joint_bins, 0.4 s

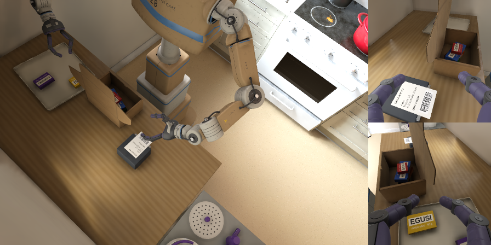R joints 34 51 -29 74 -70 19 112, 436 -282 218, 27 79 -55, 95 -32 -1, 30, tips 0 -24 146, 0 23 147. L joints 41 55 -50 79 -53 27 122, 443 250 218, 26 -82 -51, -95 -31 2, 82, tips 0 53 146, 0 -46 147. Torso joints 708. Base. Camera 828 541 1286, -42 -16 -89, -63 76 16

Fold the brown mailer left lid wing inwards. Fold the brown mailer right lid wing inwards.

148 113 109 106 133 128 123 61 128 128 128 128 128 128 142 108 119 113 125 117 125 106 128 120 128 128 139 128 128 128 128 128
